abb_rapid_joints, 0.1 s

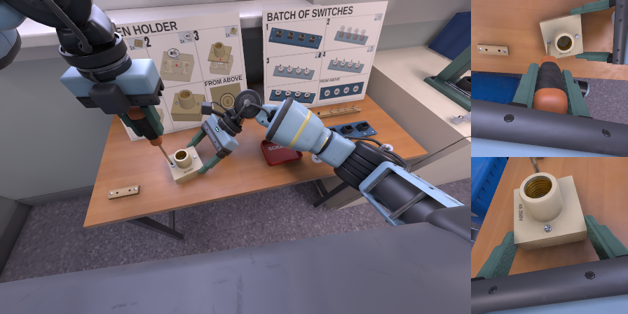R joints 92 17 -62 84 -78 70 -60, 493 71 27, -31 76 -57, 93 38 0, 86. L joints 146 36 -94 111 -71 92 71, 466 136 187, 0 -1 -100, -6 -100 1, 29. Torso joints 269. Camera 225 -9 425, 54 -7 -84, -13 -99 0
T_ROB_R: MoveAbsJ [91.8,17.2,-62.4,84.5,-77.8,70.2,-60.2], vmax, fine, tool0;
T_ROB_R: g_MoveTo 85.6;
T_ROB_L: MoveAbsJ [146.5,36.2,-94.1,110.7,-71.1,91.6,70.6], vmax, fine, tool0;
T_ROB_L: g_MoveTo 28.9;
Set_torso [268.6];

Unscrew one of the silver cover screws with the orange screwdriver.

T_ROB_R: MoveAbsJ [91.7,17.3,-62.4,84.5,-77.8,70.1,-60.3], vmax, fine, tool0;
T_ROB_R: g_MoveTo 77.3;
T_ROB_L: MoveAbsJ [144.4,36.4,-91.6,110.7,-72.0,93.5,42.2], vmax, fine, tool0;
T_ROB_L: g_MoveTo 0.3;
